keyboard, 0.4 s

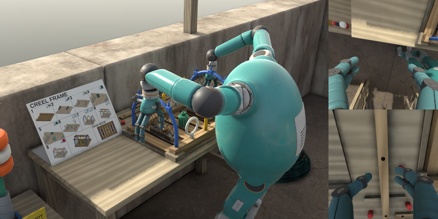R 281 900 2065, 0 100 -1, -69 0 -72, 49, tips 0 -34 145, 12 33 147, -12 33 147. L -53 690 1211, -1 100 -1, 61 1 79, 110, tips 0 65 145, 12 -63 146, -12 -63 147. Base. Camera 955, 0 44 90, 100 0 0

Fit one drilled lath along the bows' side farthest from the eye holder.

R> f2 w1 x6 thumb 0 4 0 index 0 -5 0 middle 0 -5 0 L> x1
